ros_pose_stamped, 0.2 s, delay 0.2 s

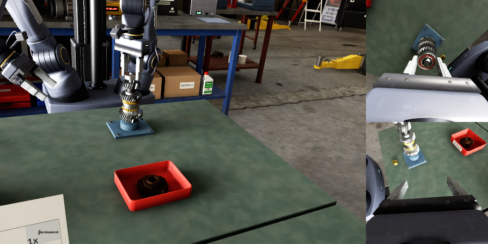R 439 -259 966, 27 72 -64, 94 -35 0, 105. L 453 3 1005, 0 0 -100, -85 -53 0, 49. Base. Camera 1486 -346 1362, -79 43 -43, 43 90 10
right_pose: {position: {x: 0.4393, y: -0.2592, z: 0.9664}, orientation: {x: -0.744, y: -0.518, z: -0.347, w: 0.241}}
right_gripper: {position: 0.1046}
left_pose: {position: {x: 0.4525, y: 0.0030, z: 1.0050}, orientation: {x: -0.873, y: 0.487, z: 0.001, w: 0.000}}
left_gripper: {position: 0.0486}
base: {forward: 0.0000, left: 0.0000, turn_left: 0.000}

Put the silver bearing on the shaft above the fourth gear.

right_pose: {position: {x: 0.4390, y: -0.2591, z: 0.9666}, orientation: {x: -0.744, y: -0.518, z: -0.347, w: 0.241}}
left_pose: {position: {x: 0.4519, y: 0.0034, z: 0.9841}, orientation: {x: -0.873, y: 0.488, z: 0.000, w: -0.001}}
left_gripper: {position: 0.0386}
base: {forward: -0.0001, left: -0.0001, turn_left: 0.000}
